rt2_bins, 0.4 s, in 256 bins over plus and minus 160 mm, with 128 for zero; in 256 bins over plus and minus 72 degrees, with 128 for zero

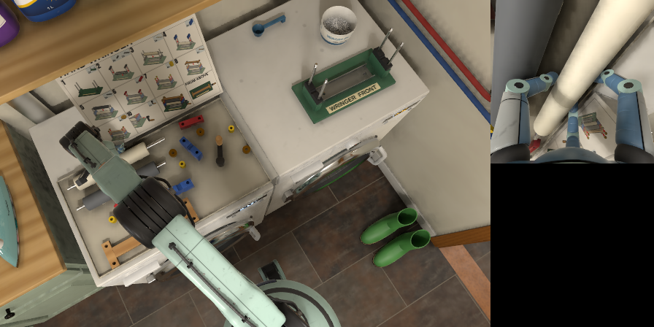R 614 182 26, 8 0 -100, 100 -2 8, 57, tips 0 -33 147, 34 21 146, -32 21 148. Base. Camera 120 -4 1125, 25 -15 -96, -51 -86 0

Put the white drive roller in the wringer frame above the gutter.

0 127 125 134 128 128 128 216 128 145 119 109 117 117 147 117 117 128 128 128
